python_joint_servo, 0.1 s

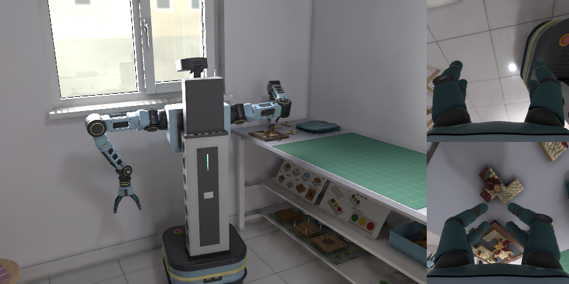R joints 55 90 -38 82 -92 107 -69, 379 -580 817, 0 1 -100, -50 -87 -1, 31, tips 19 -24 131, 19 24 131, -19 23 131, -19 -23 131. L joints 55 104 -134 127 -156 32 -30, 101 394 458, 0 0 -100, 0 -100 0, 112, tips 19 66 131, 19 -66 131, -19 -66 131, -19 66 131. Torso joints 452. Base. Camera -1837 407 1365, 93 -24 -28, -26 -97 -2
right.servo_j([0.964, 1.578, -0.666, 1.430, -1.600, 1.868, -1.199])
right.gripper.move(0.031)
right.move_thumb(0.019, -0.024, 0.131)
right.move_index(0.019, 0.024, 0.131)
right.move_middle(-0.019, 0.023, 0.131)
right.move_ring(-0.019, -0.023, 0.131)
left.servo_j([0.964, 1.811, -2.333, 2.224, -2.726, 0.551, -0.529])
left.gripper.move(0.112)
left.move_thumb(0.019, 0.066, 0.131)
left.move_index(0.019, -0.066, 0.131)
left.move_middle(-0.019, -0.066, 0.131)
left.move_ring(-0.019, 0.066, 0.131)
torso.move(0.452)
base.move(0.000, 0.000, 0.000)

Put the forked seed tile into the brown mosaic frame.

right.servo_j([0.987, 1.472, -0.644, 1.314, -1.716, 1.889, -1.488])
right.move_thumb(0.019, -0.023, 0.131)
right.move_index(0.019, 0.023, 0.131)
right.move_middle(-0.019, 0.023, 0.130)
left.servo_j([0.964, 1.811, -2.334, 2.224, -2.726, 0.552, -0.528])
